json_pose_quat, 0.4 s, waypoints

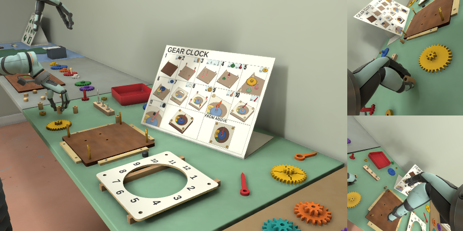R 405 -6 359, 0 0 -100, 100 0 0, 81, tips 13 -10 103, 18 89 104, 3 90 105. L 430 172 41, 0 0 -100, -83 55 0, 12, tips 12 -25 105, 17 -49 106, 3 -49 105. Base. Camera 132 -1080 461, 51 78 -36, 83 -55 -2
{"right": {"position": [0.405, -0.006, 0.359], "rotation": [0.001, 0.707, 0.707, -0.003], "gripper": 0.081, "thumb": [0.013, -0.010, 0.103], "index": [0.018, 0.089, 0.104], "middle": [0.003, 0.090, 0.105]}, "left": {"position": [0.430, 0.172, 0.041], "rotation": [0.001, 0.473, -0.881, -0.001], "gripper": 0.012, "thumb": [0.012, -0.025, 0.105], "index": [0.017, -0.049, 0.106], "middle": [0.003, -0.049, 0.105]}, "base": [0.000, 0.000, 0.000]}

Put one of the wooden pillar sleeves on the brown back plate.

{"right": {"position": [0.405, -0.007, 0.359]}, "left": {"position": [0.414, 0.076, 0.071], "rotation": [0.001, 0.403, -0.915, -0.002], "gripper": 0.000, "thumb": [0.014, -0.033, 0.103], "index": [0.018, -0.044, 0.105], "middle": [0.003, -0.046, 0.104]}}
